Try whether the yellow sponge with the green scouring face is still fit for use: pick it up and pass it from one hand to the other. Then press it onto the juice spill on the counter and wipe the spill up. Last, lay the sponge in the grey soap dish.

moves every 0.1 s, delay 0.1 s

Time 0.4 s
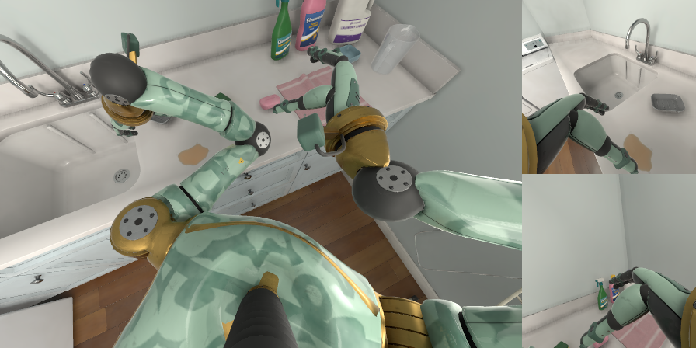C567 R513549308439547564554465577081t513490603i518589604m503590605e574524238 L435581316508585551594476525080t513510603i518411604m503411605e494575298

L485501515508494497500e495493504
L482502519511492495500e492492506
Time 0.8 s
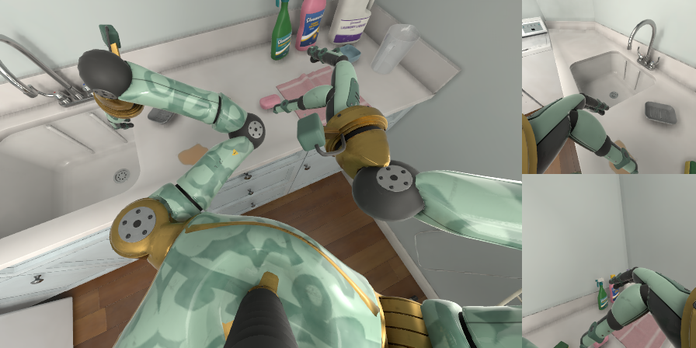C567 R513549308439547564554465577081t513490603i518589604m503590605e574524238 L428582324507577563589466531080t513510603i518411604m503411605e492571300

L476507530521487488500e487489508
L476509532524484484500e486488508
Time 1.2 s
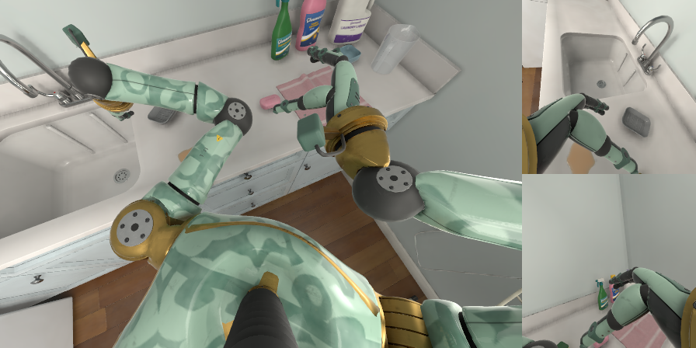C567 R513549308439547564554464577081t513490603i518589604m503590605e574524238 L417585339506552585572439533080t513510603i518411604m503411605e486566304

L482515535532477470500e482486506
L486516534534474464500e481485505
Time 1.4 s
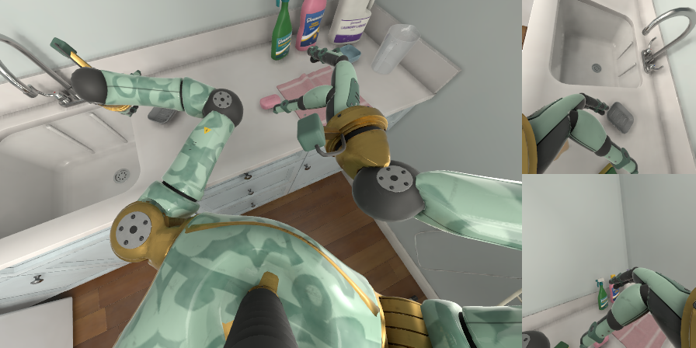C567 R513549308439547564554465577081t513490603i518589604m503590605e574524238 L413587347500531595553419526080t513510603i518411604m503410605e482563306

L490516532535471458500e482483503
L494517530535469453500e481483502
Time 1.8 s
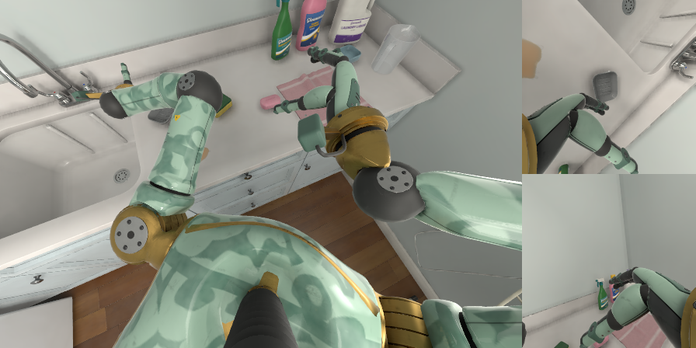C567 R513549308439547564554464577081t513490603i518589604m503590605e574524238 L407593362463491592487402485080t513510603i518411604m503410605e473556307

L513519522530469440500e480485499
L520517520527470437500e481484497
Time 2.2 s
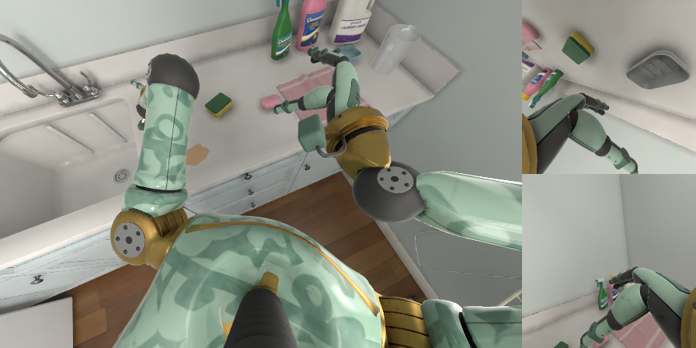C567 R513549308439547564554465577081t513490603i518589604m503590605e574524238 L412602371422511562440460431080t513510603i518411604m503410605e466549306

L541507517518477438500
L544501516515480441500
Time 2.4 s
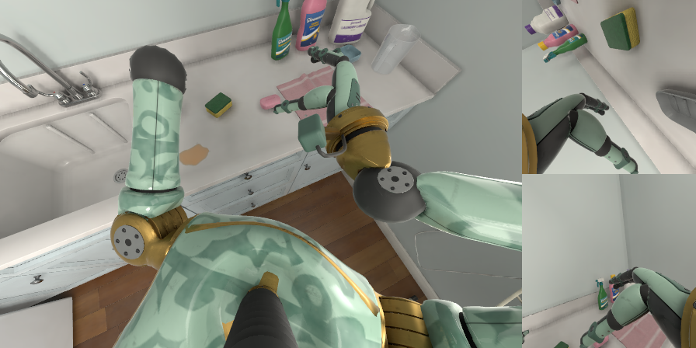C567 R513549308439547564554465577081t513490603i518589604m503590605e574524237 L422606376426547548450509414080t513510603i518411604m503410605e460544304

L545495515513483445500
L544490514510486450500
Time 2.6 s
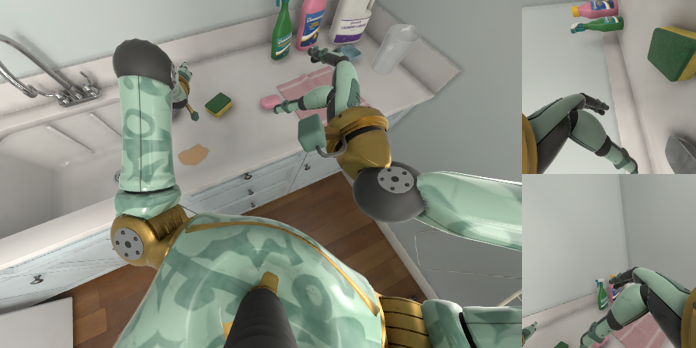C567 R513549308439547564554465577081t513490603i518589604m503590605e574524238 L430606379439565546466530411080t513510603i518411604m503410605e459543304

L540487511508490456500
L534485508506493464500
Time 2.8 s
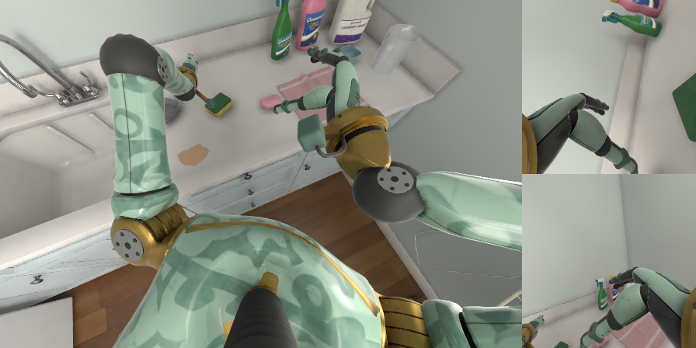C567 R513549308439547564554464577081t513490603i518589604m503590605e574524238 L440605382461580546489545411080t513510603i518411604m503410605e457541303

L527486505504495472500
L519489503503496480500
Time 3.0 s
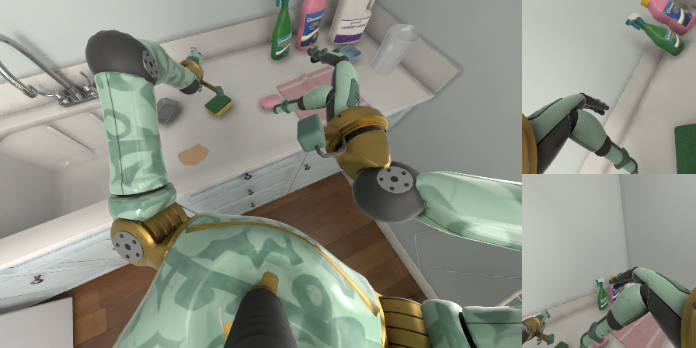C567 R513549308439547564554464577081t513490603i518589604m503590605e574524238 L448602384480586548506550413080t513510603i518411604m503410605e455539302

L511493501502498489500
hold
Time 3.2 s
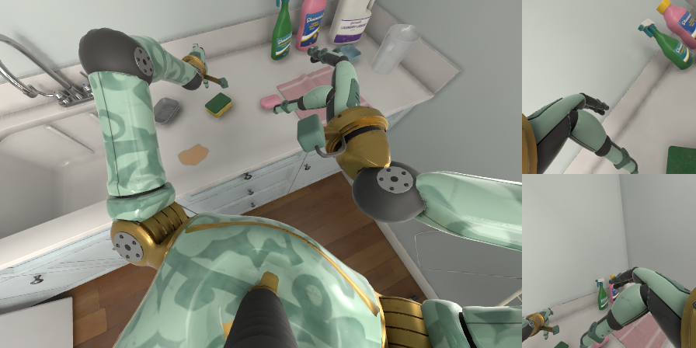C567 R513549308439547564554464577081t513490603i518589604m503590605e574524238 L452600385490587549515550415080t513510603i518411604m503410605e454538301

hold
hold
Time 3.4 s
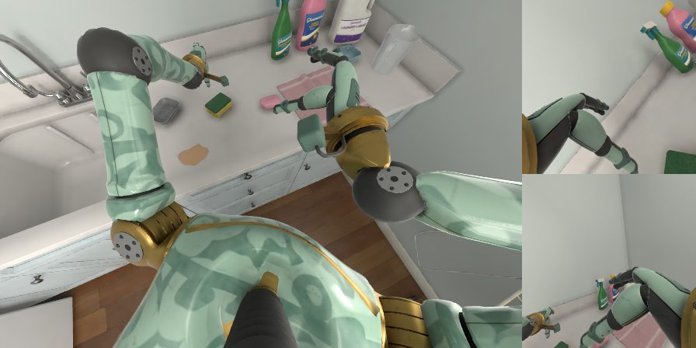C567 R513549308439547564554464577081t513490603i518589604m503590605e574524238 L452599385491587549515550415080t513510603i518411604m503410605e453538301

L500500498500500500500
Le498503502
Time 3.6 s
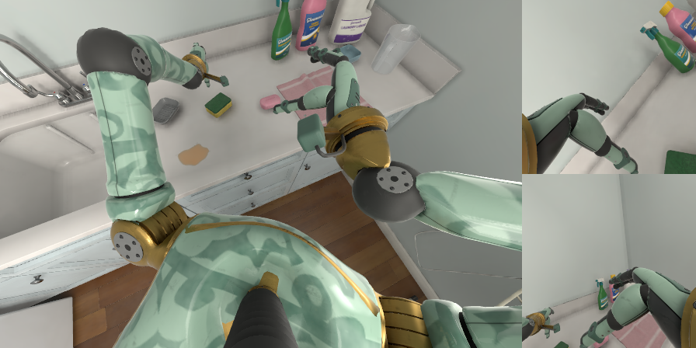C567 R513549308439547564554465577081t513490603i518589604m503590605e574524238 L452599385491587549515550415080t513510603i518411604m503410605e453538301

Le490505502
Le482507502
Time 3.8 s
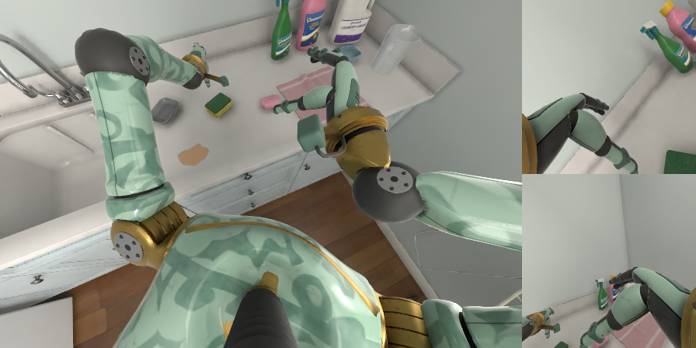C567 R513549308439547564554464577081t513490603i518589604m503590605e574524238 L452600385491587549515550415080t513510603i518411604m503410605e452538301

Le479509502
Le478511502
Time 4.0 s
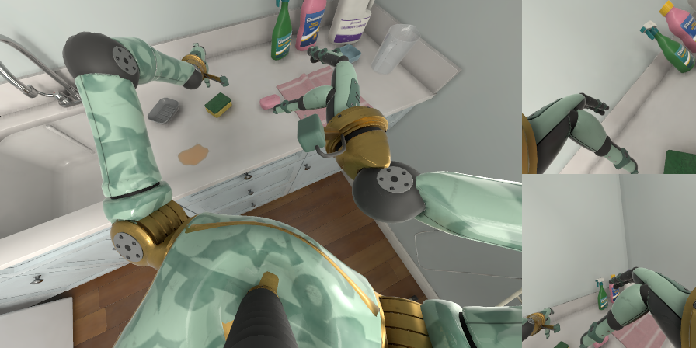C567 R513549308439547564554464577081t513490603i518589604m503590605e574524238 L452600385491587549515550415080t513510603i518411604m503410605e448539301

Le478514502
Le479516501
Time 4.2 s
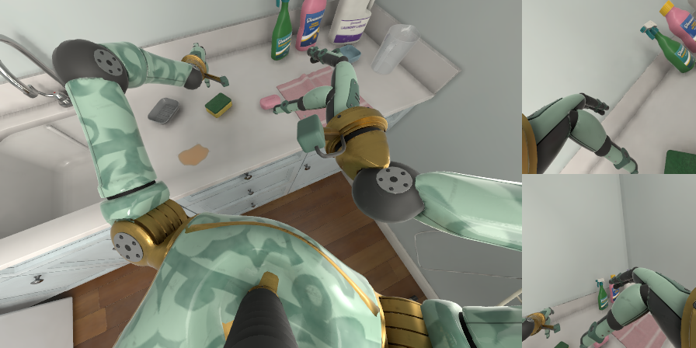C567 R513549308439547564554464577081t513490603i518589604m503590605e574524238 L452600385491587549515550415080t513510603i518411604m503410605e443541301

Le480518501
Rt500503501i500497501m500496500 L501502499e484519503
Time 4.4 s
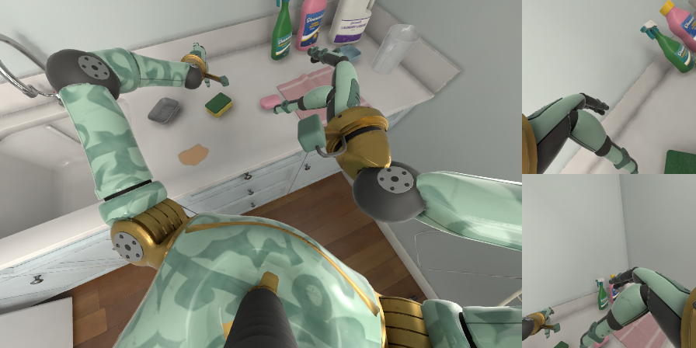C567 R513549308439547564554465577081t513490603i518589604m503590605e574524238 L452599385491587549515550415080t513510603i518411604m503410605e438544301

Rt500511503i500493502 L500510503e495519507
Rt500503501i500497501 L499520508
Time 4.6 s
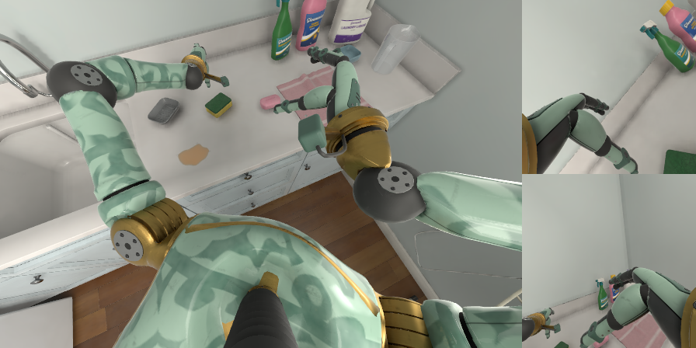C567 R513549308439547564554464577081t513493604i518586605m503587605e575524238 L452602386491587549515550415080t513510603i518411604m503410605e434550302

R501500499t500513503i500492502m500495501 L499530513
Rt500497499i500501499m500499500 L499535516
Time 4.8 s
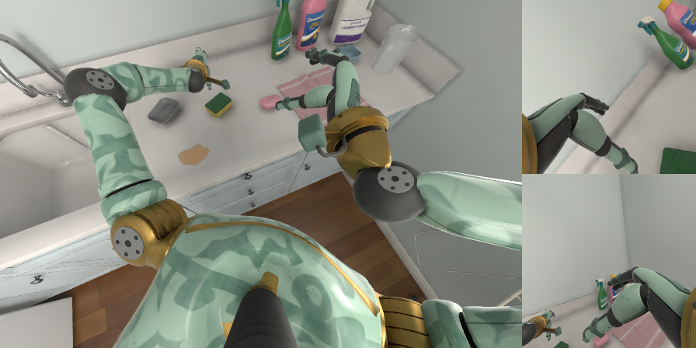C567 R513549308439547564554464577077t513496605i518584606m503586605e575524238 L452606388491587549515550415080t513510603i518411604m503410605e435552303

Ri500502499m500501500 L499537516
L499535513
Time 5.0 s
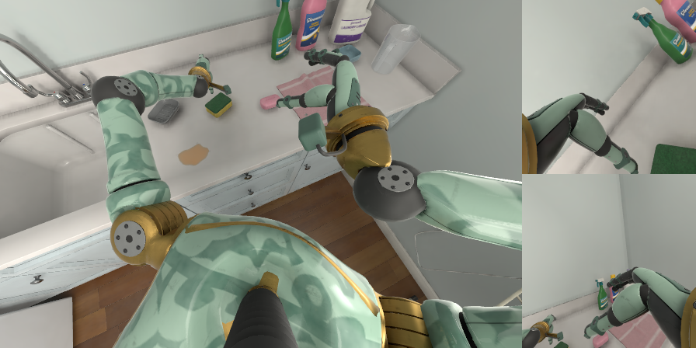C567 R513549308439547564554465577072t513498606i518582606m503584606e574524238 L451614392491587549515550415080t513510603i518411604m503410605e438557306

L500530506
L502522498
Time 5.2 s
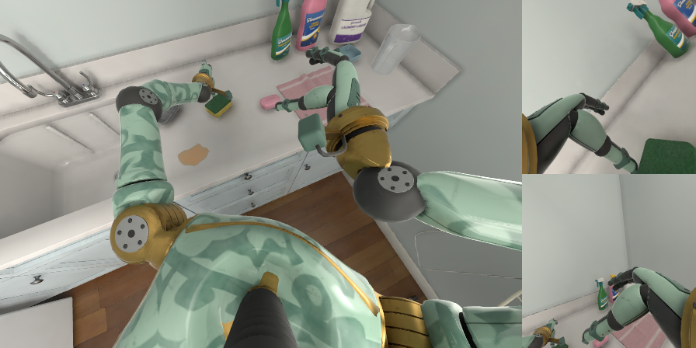C567 R513549308439547564554465577079t512494604i518585605m503586606e574524237 L450622395491587549515550415080t513510603i518411604m503410605e442564308

L510512489500500500500
L518504482499500500500
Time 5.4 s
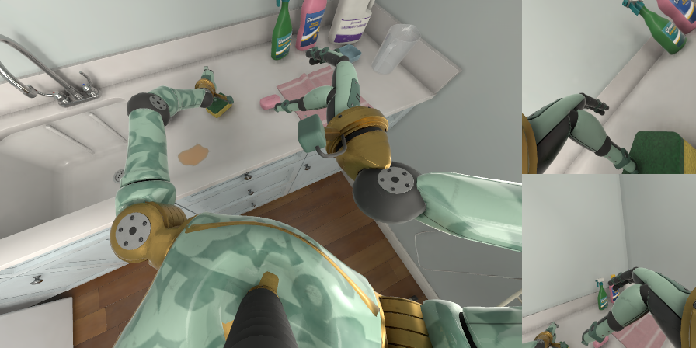C567 R513549308439547564554464577080t512493604i518585605m503586606e574524237 L451626395491587549515550415080t512510603i518411604m503410605e443569309

L524502478498500500500
R502501499 L526502477497500499500
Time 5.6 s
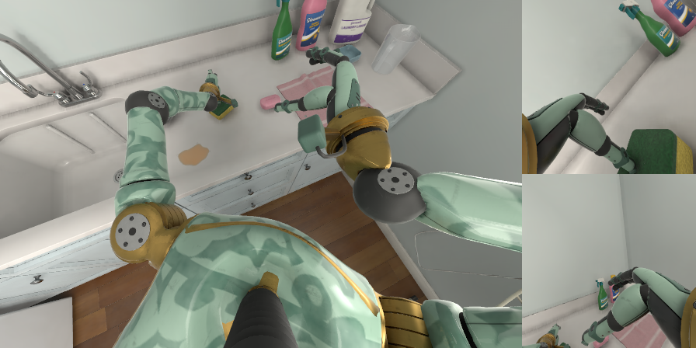C567 R513549308439547564554464577080t512493604i518585605m503586606e575524237 L456627391491587548515549414080t512509604i518411604m503410605e444567309

R504507500500498497500 L526501477t502503499
R507513500500496494500 L526501477498500500500e506496501
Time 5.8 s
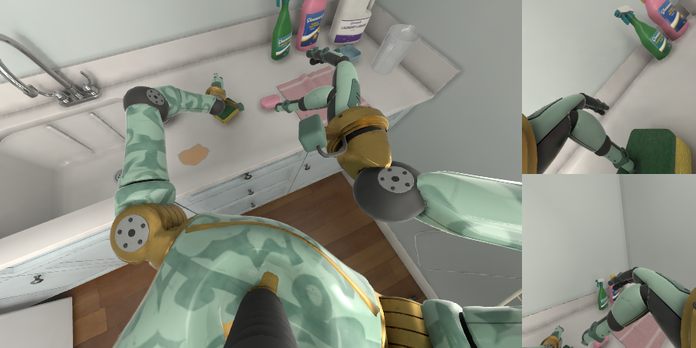C567 R513549308439547564553464577080t512493604i518585605m503586606e575524238 L461627387492588546516547413080t511508604i518411604m503410605e444565309

R510520501501494491500 L526501477497500500500t502504499e506497501
R513525501501492489500 L526501477497500499500t502505499
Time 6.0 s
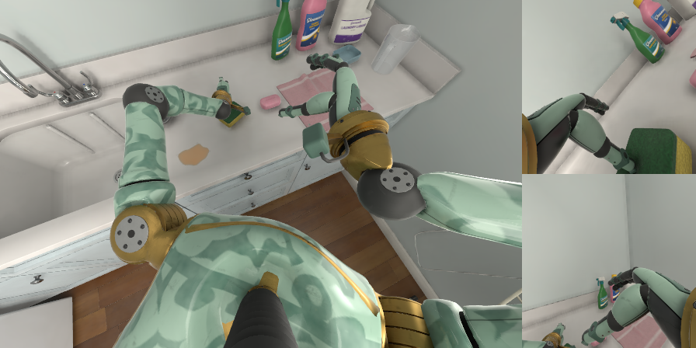C567 R515553309440550562548461579080t512493604i518585605m503586606e576526238 L467627382492589545516546413080t512508604i518411604m503410605e445564309

R515528501501491488500 L526501476497501499500
R515530501501491487500 L526501476
